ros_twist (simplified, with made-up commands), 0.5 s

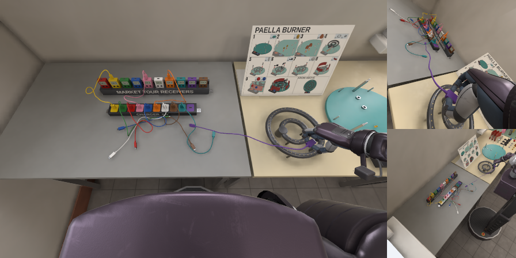R 291 -363 984, 5 3 -100, 86 51 5, 7, tips 15 25 91, 15 50 92, 6 38 53, -8 36 47, -18 35 43. Base. Head 0 63. Camera 112 -3 1435, 45 0 -89, 0 -100 0

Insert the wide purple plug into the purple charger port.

twist: {linear: {x: 0.156, y: -0.031, z: 0.096}, angular: {x: 0.00, y: 0.00, z: 0.10}}
gripper: {position: 0.000}
thumb: {thumb_x: 0.000, thumb_y: 0.000, thumb_z: 0.000}
index: {index_x: 0.000, index_y: 0.000, index_z: 0.000}
middle: {middle_x: 0.000, middle_y: 0.000, middle_z: 0.000}
ring: {ring_x: 0.000, ring_y: 0.000, ring_z: 0.000}
little: {little_x: 0.000, little_y: 0.000, little_z: 0.000}
cmd_vel: {linear: {x: 0.000, y: 0.000}, angular: {z: 0.000}}
head: {pan: 0.00, tilt: 0.00}
